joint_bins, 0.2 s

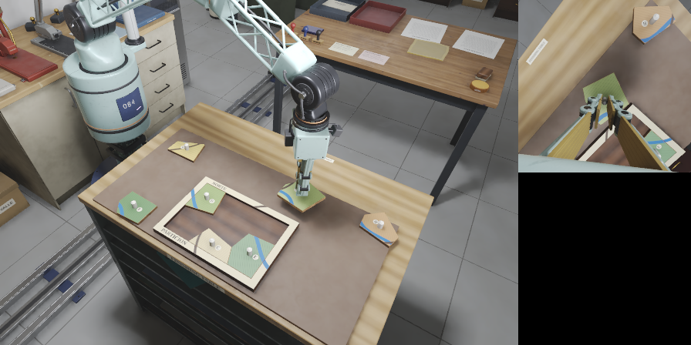R joints 6 59 57 0 64 -42, 1047 -109 90, 1 0 -100, 59 -81 1, 14. Torso joints 103. Base. Camera 1345 -771 882, -39 58 -72, 82 57 1

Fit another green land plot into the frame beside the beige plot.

133 118 142 128 123 175 0 128 128 128 128
